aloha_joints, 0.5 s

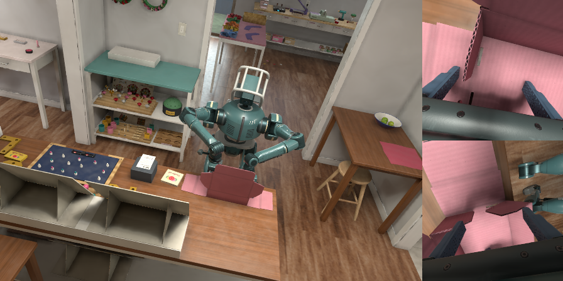R joints 117 22 -115 72 -55 93 -45, 509 -134 88, -17 1 -99, -99 3 17, 100. L joints 113 17 -116 86 -81 67 -116, 547 58 17, 28 -1 -96, -2 -100 0, 110. Torso joints 242. Base. Camera 1759 -165 1233, -80 0 -59, -12 98 16
[1.974, 0.303, -2.018, 1.502, -1.411, 1.164, -2.025, 1.00, 2.043, 0.384, -1.999, 1.249, -0.957, 1.620, -0.784, 0.91, 0.242, 0.000, 0.000, 0.000]

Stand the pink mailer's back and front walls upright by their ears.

[1.949, 0.302, -2.027, 1.492, -1.413, 1.146, -2.021, 1.00, 2.048, 0.415, -2.008, 1.325, -1.021, 1.528, -0.752, 0.74, 0.241, 0.000, 0.000, 0.000]
